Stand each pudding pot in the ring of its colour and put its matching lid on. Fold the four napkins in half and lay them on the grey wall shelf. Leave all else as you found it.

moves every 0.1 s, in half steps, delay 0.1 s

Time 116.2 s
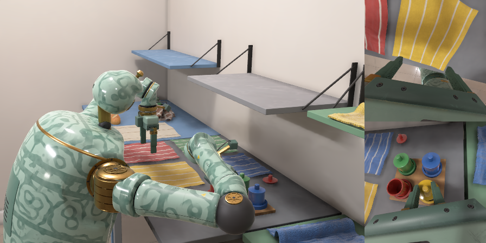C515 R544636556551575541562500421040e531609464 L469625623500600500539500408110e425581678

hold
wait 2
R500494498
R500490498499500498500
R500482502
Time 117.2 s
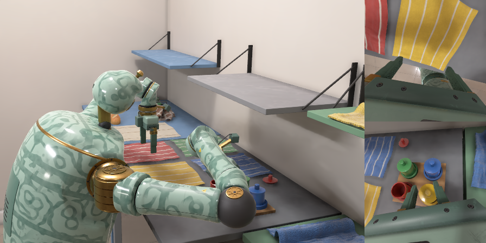C515 R545631558552575540562499421040e532606467 L469625623500600500539500408110e425581678

R537494554
R541496561502500500500
R545498564
R547498564
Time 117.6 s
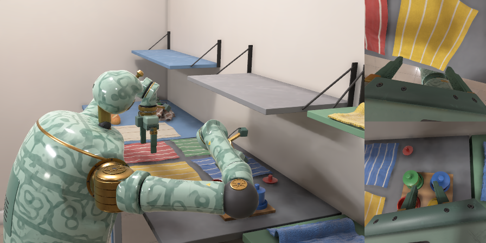C515 R554630570552576540562500421040e535606477 L469625623500600500539500408110e425581678

R547500564
R545502564
R545504562
R545506564
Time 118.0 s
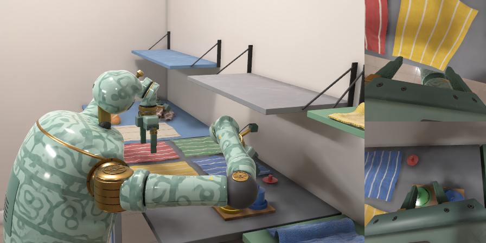C515 R564630583552576540562500421040e537606489 L469625623500600500539500408110e425581678

R543512563e499498559
R543514561502500500500e497492557
R542514557
R539516554
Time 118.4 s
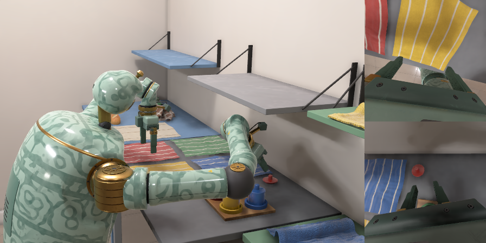C515 R574633597551576540562500421040e537606503 L469625623500600500539500408110e425581678

R534516549
R529518542
R527520535
R525520535
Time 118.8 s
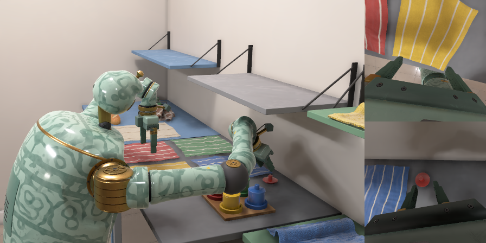C515 R581637606551576540562500421040e535608514 L469625623500600500539500408110e425581678

R523518534
R520518529
R517516524
R512510517
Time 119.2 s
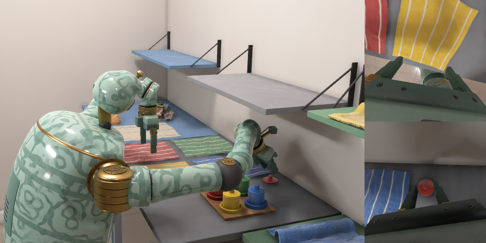C515 R586641613552576540562500421040e532610523 L469625623500600500539500408110e425581678

R508504510
R503500505
hold
hold
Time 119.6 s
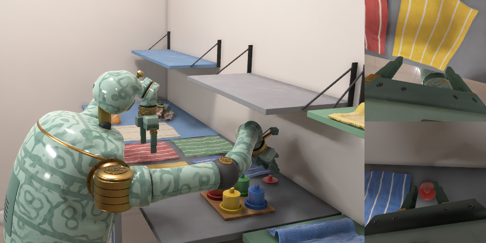C515 R588642615552575540562500421040e531610527 L469625623500600500539500408110e425581678

R500502500
R500506500501500502500
R500510500
R500514500500500500500
R498516501
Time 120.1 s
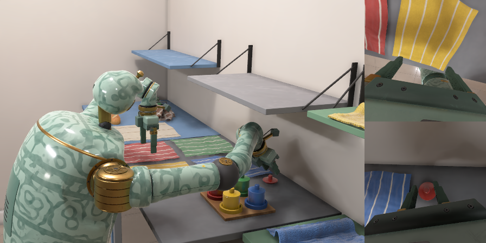C515 R588643615551576541562501421040e531611527 L469625623500600500539500408110e425581678

R498518501
R498516500
R500512498
R500508500
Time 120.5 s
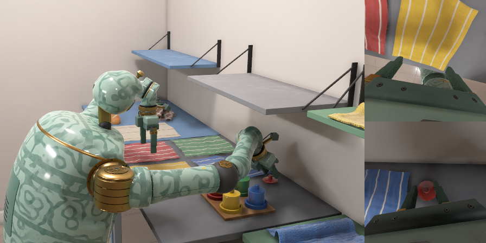C515 R588647616551576541562500421040e530613527 L469625623500600500539500408110e425581678

R498504500
R498502500
hold
hold
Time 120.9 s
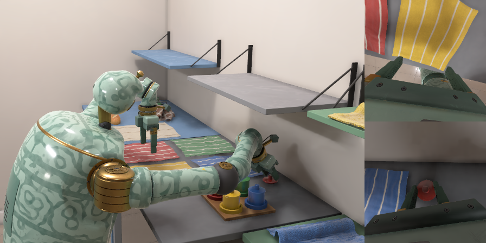C515 R588649616551576541562500421040e530614527 L469625623500600500539500408110e425581678

hold
R498498500500500500496
hold
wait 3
R498498500500500500496
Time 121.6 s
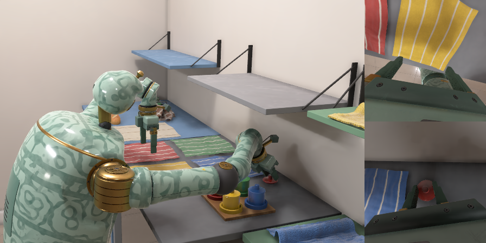C515 R588649616551576541562500421036e530614527 L469625623500600500539500408110e425581678

hold
R500498500500500500496
hold
R499498498500500500496
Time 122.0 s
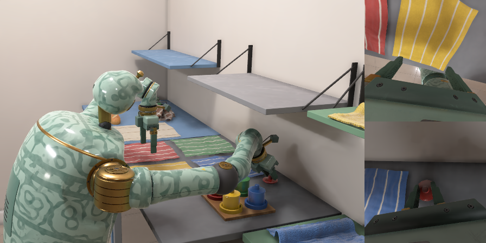C515 R588649616551576540562500421028e530614528 L469625623500600500539500408110e425581678

R499498498
R500498500500500500496
hold
R498498500500500498496
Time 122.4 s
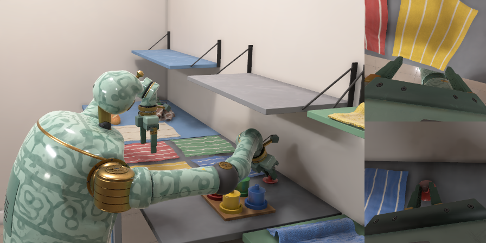C515 R588649616551576540562500421020e530614528 L469625623500600500539500408110e425581678

hold
R499498498500500500496
hold
R500498500500500500496
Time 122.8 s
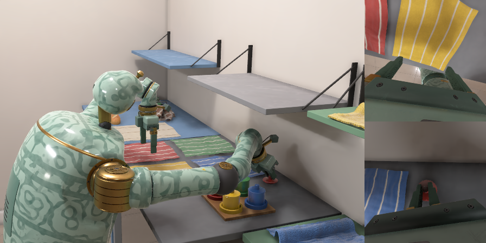C515 R588649616551576540562500421015e530614527 L469625623500600500539500408110e425581678

hold
R498498500500500500496
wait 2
R498494500
R498490500
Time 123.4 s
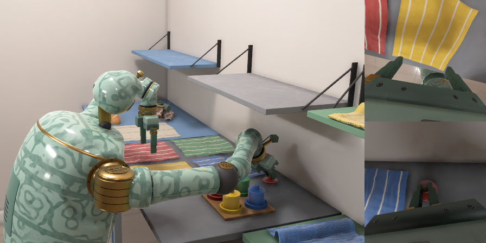C515 R588649616551576540562500421015e530614527 L469625623500600500539500408110e425581678

R496480499
R493472496
R484462490
R475458486
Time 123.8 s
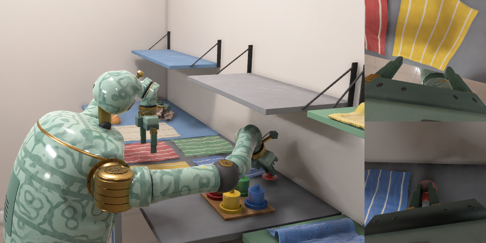C515 R587645615551576540562500421015e531612527 L469625623500600500539500408110e425581678

R463454483
R454454479500498500500
R446458475e511464460
R445462473e509460461
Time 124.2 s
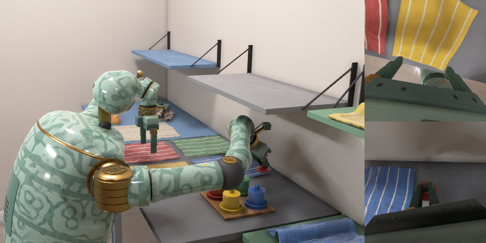C515 R578636612552575541562500422015e533607521 L469625623500600500539500408110e425581678

R441468472
R439474471
R439480469
R438486467
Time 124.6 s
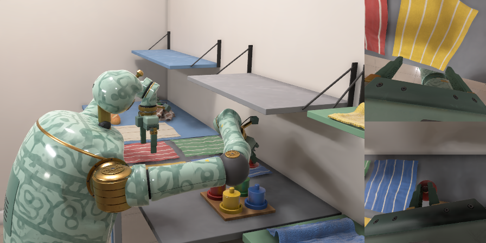C515 R566629606551575541562501422015e535601512 L469625623500600500539500408110e425581678

R436490465498500500500
R439494463
R439498461
R442500458
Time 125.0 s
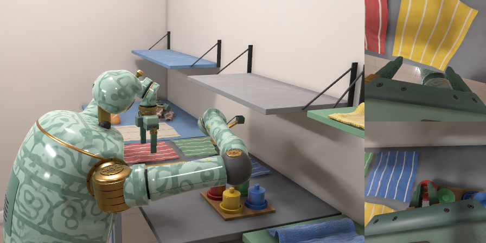C515 R553628599552575541562500422015e536597506 L469625623500600500539500408110e425581678

R447502453
R453502448
R455502444
R461504446
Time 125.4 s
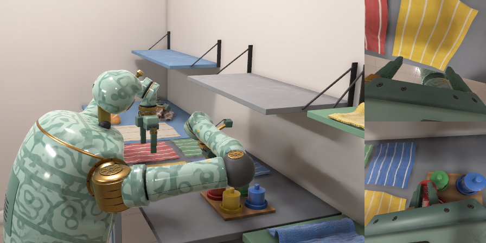C515 R542628588552575541562500422015e536596498 L469625623500600500539500408110e425581678

R468508452
R476510464
R483512476
R491512488
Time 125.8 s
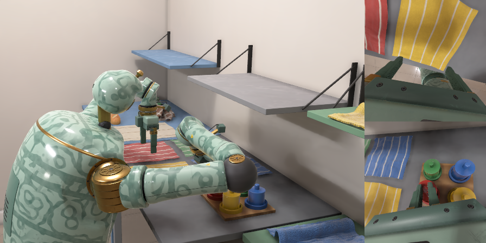C515 R536630579551575541562500422015e536596491 L469625623500600500539500408110e425581678

R497510495
R498506500
hold
hold
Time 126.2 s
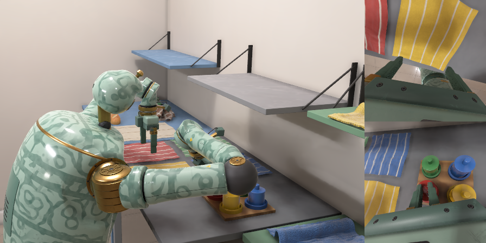C515 R535632578551576541562500422015e537597490 L469625623500600500539500408110e425581678

hold
R498500500
R498500501500502498500
R498502501
R498504501
R498506500
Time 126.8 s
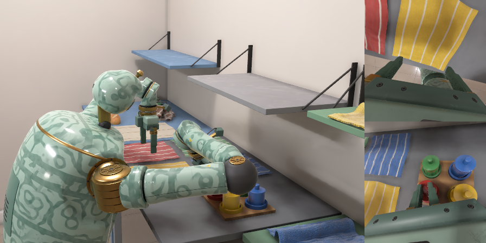C515 R535633579552575541562500421015e537597491 L469625623500600500539500408110e425581678

R498506500
R498506500
R500506500
R500506500
